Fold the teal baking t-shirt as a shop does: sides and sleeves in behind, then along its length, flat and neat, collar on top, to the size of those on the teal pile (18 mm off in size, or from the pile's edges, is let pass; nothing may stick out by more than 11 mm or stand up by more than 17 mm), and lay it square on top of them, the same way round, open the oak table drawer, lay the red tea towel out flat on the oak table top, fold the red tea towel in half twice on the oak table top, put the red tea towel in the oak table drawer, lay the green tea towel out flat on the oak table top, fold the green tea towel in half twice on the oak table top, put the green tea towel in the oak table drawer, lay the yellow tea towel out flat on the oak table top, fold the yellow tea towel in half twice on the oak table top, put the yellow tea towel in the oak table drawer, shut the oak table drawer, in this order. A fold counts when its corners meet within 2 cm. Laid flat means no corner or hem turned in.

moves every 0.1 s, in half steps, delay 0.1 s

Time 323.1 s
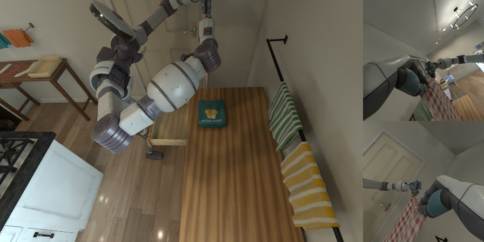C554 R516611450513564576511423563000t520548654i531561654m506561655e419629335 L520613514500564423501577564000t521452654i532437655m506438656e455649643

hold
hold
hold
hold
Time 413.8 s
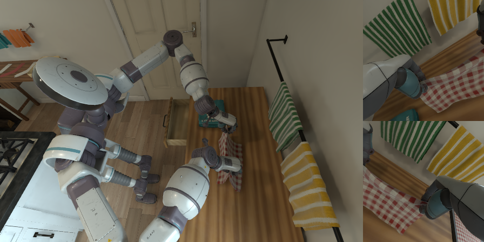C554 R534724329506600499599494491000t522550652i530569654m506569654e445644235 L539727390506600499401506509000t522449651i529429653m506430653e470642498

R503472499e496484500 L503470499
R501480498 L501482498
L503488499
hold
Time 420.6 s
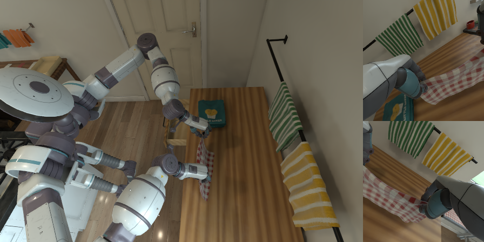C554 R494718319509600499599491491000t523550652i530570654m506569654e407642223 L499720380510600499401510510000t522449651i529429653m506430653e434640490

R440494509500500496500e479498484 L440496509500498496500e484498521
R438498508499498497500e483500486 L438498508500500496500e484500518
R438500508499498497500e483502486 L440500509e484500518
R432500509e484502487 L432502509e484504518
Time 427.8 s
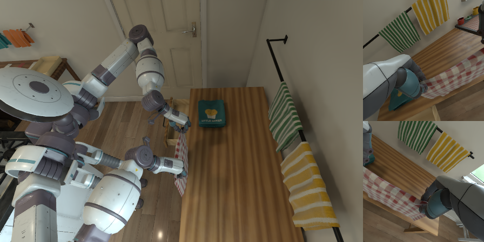C554 R465706322497600500600503491000t523550652i531570654m506569654e398633218 L470709384497600500400497509000t522449651i529429653m506430653e424631498

R440520504e491502492 L439520506e493508507
R457526503 L457526503e501510503
R477534502 L478536500501500503500e506512502
R490546501501500503500 L490546501e510520499
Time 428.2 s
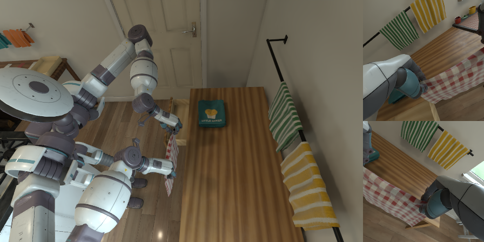C554 R453711323497600500600503491000t523550652i531570654m506569654e396633217 L459713385497600500400497509000t522449651i529429653m506430653e422632500

R496556500 L497558501501500503500e514526497
R494564501501500503500 L497566501501500503500e518534490
R496566502 L497566501e517534492
R497562501 L497560501e515532491
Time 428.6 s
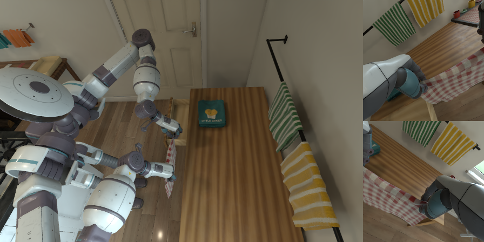C554 R452723323495600500599505491000t523550652i531570654m506569654e398639217 L457726385495600500401495509000t522449651i529429653m506430653e426638499

R498550499 L500550500e512526496
R500534500500500500500 L500536500500500500500
R498520499 L499522502
L500506500
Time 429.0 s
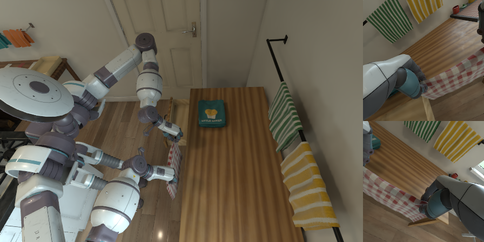C554 R452733324495600500599505491000t523550652i531570654m506569654e401645218 L457736385495600501401495509000t522449651i529429653m506430653e428643497

hold
hold
hold
R513504499499500502500 L514504500501500503500
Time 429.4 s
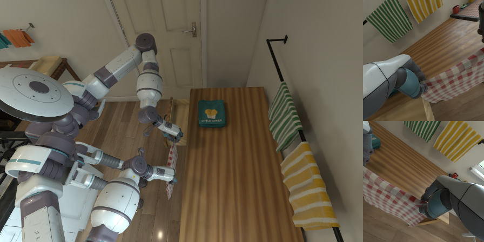C554 R452734323495600500599505491000t523550652i531570654m506569654e401645217 L457736385495600501401495509000t522449651i529429653m506430653e429644497

R527508498500500504500 L530508498500500504500
R544514498501500506500 L547512494500500504500
R554518497501498506500e514502511 L561516494500500507500e513498484
R555520495500500507500e519498515 L565520495500500507500e516496479
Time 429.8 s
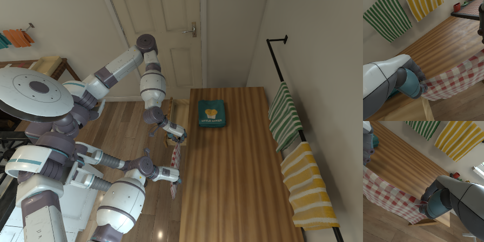C554 R460736323491600500599509491000t523550652i531570654m506569654e404646219 L466739384491600501401491509000t522449651i529429653m506430653e431644495

R555520495500500507500e521500516 L564520493500500507500
R555522495503500507500e518504516 L564522493500500507500
R557522496501500506500e521508516 L564520493500500507500
R555524495501500506500e521512516 L562522492500500507500
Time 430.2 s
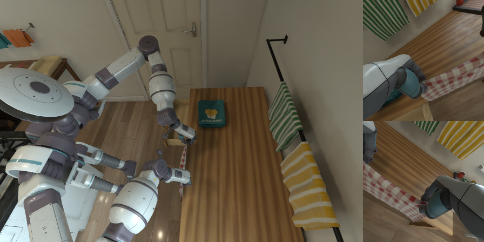C554 R471740322486599501599514491000t523550652i531570654m506569654e407646222 L478743383485599501401485509000t522449651i529429653m506430653e434645491

R554528494500500507500e522514517 L561526494500500507500
R555524495502500508500e525508523 L562524492500500507500
R553528496502500508500e525508523 L560528496500500507500
R552528498502500508500 L561528494500500507500
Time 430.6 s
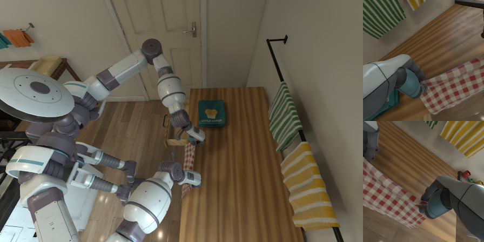C554 R482746321479598501597521491000t523550652i531570654m506569654e413648227 L491748381479598502403479509000t522449651i529429653m506430653e439647485

R550534496502502508500 L558534495501500510500
R553532496500500507500 L559532493499500509500
R552532493500500507500 L561532494500500507500
R550532496502500508500e528516530 L561532494500500507500e524520459
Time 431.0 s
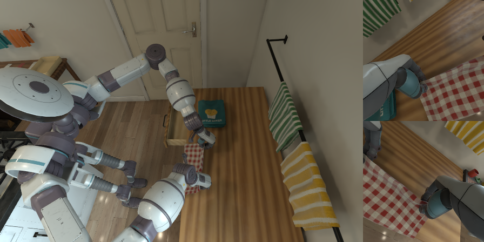C554 R495754320471596502595529491000t523550652i531570654m506569654e420653234 L506756380471596503405471509000t522449651i529429653m506430653e445652476

R550534496501500510500 L559532493501500510500e526518452
R553532496501500510500 L559530493501500510500
R553534496502500508500 L559534493502500508500
R551534495502500508500 L559532493502498508500
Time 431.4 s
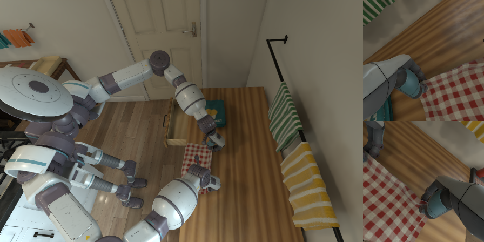C554 R504760319464593503593536492000t523550652i531570654m506569654e425656239 L517762379464593503407464509000t522449651i529429653m506430653e449656468

R551532495501500510500 L558530492499498509500
R547528494499502509500 L554526494499500509500e521532449
R540526497500500507500e523520534 L547524494500500507500e517524451
R530518498501500506500 L534518496502500504500
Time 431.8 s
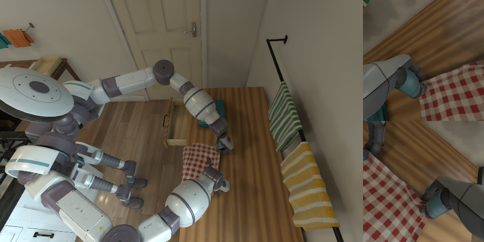C554 R514767318457590504590543492000t523550652i531570654m506569654e431663247 L529769377457590504410456508000t522449651i529429653m506430653e454664457

R520510499 L524510496501500503500
R507506500 L511504498
hold
hold
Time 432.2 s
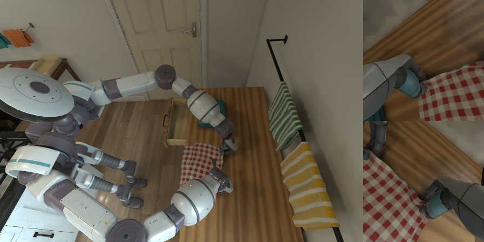C554 R517769318455589504589545492000t523550652i531570654m506569654e434665251 L533771377454589504411454508000t522449651i529429653m506430653e456667450

hold
L502500501501500498500
hold
R501500498499500502500t501514495i499489496m500496498 L499500502t501491497i500508498
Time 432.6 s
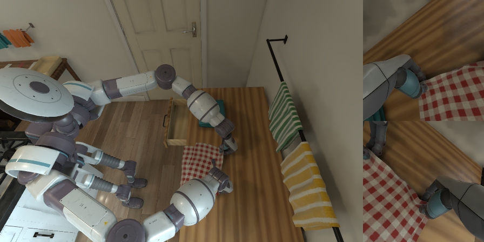C554 R517769318455589504589545492000t523550652i531570654m506569654e434665251 L533771377455589504411455508000t522449651i529429653m506430653e456667451

R497498498t500506498i499494498m500499500 L496498502t501493498i500506498m500501500
R494496498t499497500i499501499m500503500 L496496502t500494498
R494494498t499490501i500506500m500507501 L494496501t500500499i500501499m500498501
R494494498t499493501i500504500m500504500 L494496501t499508501i500497500m500496501
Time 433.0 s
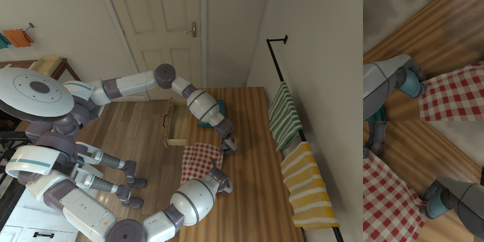C554 R517768318455589504589545492001t522549652i530570654m506571654e434665251 L532770377455589504411455508000t522449651i530429654m506429653e456667451

R494496498t499492501i500506501m500505501 L494496501t499514502i500492501m500491501
R494496498i500502500m500502500 L496496502t499510502i500494501m500496501
R494496501t500494500i500505500m500505500 L496496502t500508502i500494501m500495501
R494496501t500492500i500507500m500507500 L496496502t500507501i500493501m500494501
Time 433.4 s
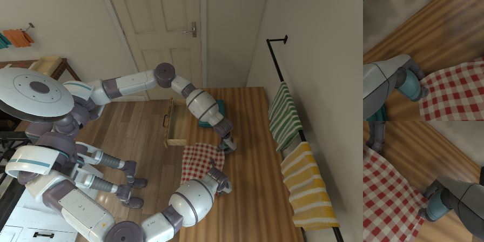C554 R515767317455589504589545492016t521540653i530576654m506576655e433664250 L531770378455589504411455508018t521461653i530423654m506423654e455666453

Ri500508500m500507500 Lt500507500m500493500
Rt500495500 Li500496500
hold
hold
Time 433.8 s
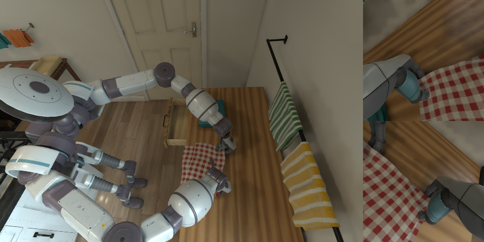C554 R515767317455589504589545492032t521532653i530584654m506584654e432664249 L531769378455589504411455508032t521468653i530416655m506416654e455666453

R503488499499500497500m500501500 L502486501499500497500i500499500
R506472499499500494500t500499500i500501500m500502500 L503472499499500494500t500501500i500498500m500499500
R504454500501500491500e491470487 L504454500498500492500
R502446501500500488500t501498500i500501500e488464482 L503448499500500488500t501502500m500498500
R503450499499500487500e486468481 L501450498499500487500i500499500m500499500
